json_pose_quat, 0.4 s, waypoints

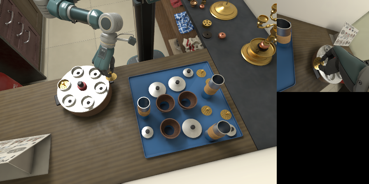R 395 -375 171, 0 1 -100, 62 -79 -1, 0, tips 15 34 124, 18 55 125, 6 44 65, -9 41 58, -21 41 53. Base. Camera 825 -373 811, -41 12 -90, 37 93 -5
{"arm": {"position": [0.395, -0.375, 0.171], "rotation": [0.005, -0.945, -0.326, -0.001], "gripper": 0.000, "thumb": [0.015, 0.034, 0.124], "index": [0.018, 0.055, 0.125], "middle": [0.006, 0.044, 0.065], "ring": [-0.009, 0.041, 0.058], "little": [-0.021, 0.041, 0.053]}, "base": [0.000, 0.000, 0.000]}

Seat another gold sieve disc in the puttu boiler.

{"arm": {"position": [0.332, -0.480, 0.193], "rotation": [0.003, -0.947, -0.321, 0.002], "thumb": [0.018, 0.050, 0.118], "index": [0.019, 0.040, 0.119], "middle": [0.006, 0.045, 0.063], "ring": [-0.010, 0.042, 0.057], "little": [-0.021, 0.041, 0.051]}}
